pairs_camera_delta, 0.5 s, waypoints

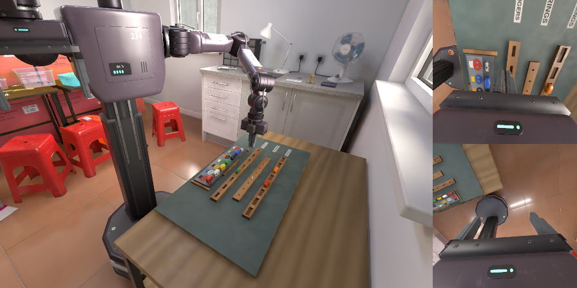R -309 -88 359, -3 86 51, -75 31 -58, 110. L 166 3 914, -3 87 50, 83 30 -47, 3. Base. Camera 536, 3 -86 -50

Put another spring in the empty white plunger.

R: position x=+0 y=+0 z=+0 | L: position x=-38 y=-7 z=+27 rotation rx=+0.1 ry=-0.1 rz=+0.2 grip=+1 | base forward=+0 left=+0 turn_left=+0.0
